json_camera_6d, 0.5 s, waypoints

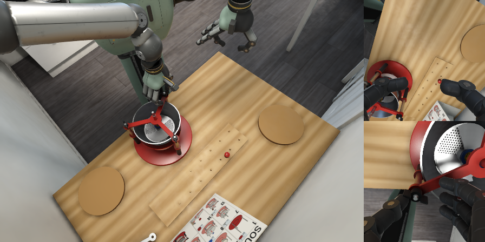R -76 -104 790, 6 43 90, -62 73 -30, 43, tips 0 -32 145, 23 29 146, 0 29 146, -23 29 147. L 158 -235 677, 7 43 90, 91 33 -23, 40, tips 0 29 129, 23 -102 129, 0 -28 130, -23 -102 129. Base. Camera 873, -7 -43 -90
{"right": {"position": [-0.076, -0.104, 0.790], "rotation": [0.785, 0.537, -0.311, -0.617, 0.727, -0.303], "gripper": 0.043, "thumb": [0.000, -0.032, 0.145], "index": [0.023, 0.029, 0.146], "middle": [0.000, 0.029, 0.146], "ring": [-0.023, 0.029, 0.147]}, "left": {"position": [0.158, -0.235, 0.677], "rotation": [0.400, -0.839, 0.369, 0.914, 0.334, -0.232], "gripper": 0.040, "thumb": [0.000, 0.029, 0.129], "index": [0.023, -0.102, 0.129], "middle": [0.000, -0.028, 0.130], "ring": [-0.023, -0.102, 0.129]}, "base": [0.000, 0.000, 0.000]}

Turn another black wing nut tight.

{"right": {"position": [-0.071, -0.106, 0.790], "rotation": [0.526, 0.752, -0.398, -0.847, 0.503, -0.171], "gripper": 0.030, "thumb": [0.000, -0.030, 0.145], "index": [0.023, 0.019, 0.146], "middle": [0.000, 0.019, 0.146], "ring": [-0.023, 0.017, 0.147]}, "left": {"position": [0.158, -0.235, 0.677], "rotation": [0.399, -0.838, 0.371, 0.914, 0.335, -0.229], "gripper": 0.040, "thumb": [0.000, 0.029, 0.128], "index": [0.023, -0.102, 0.130], "middle": [0.000, -0.029, 0.131], "ring": [-0.023, -0.103, 0.130]}, "base": [0.000, 0.000, 0.000]}
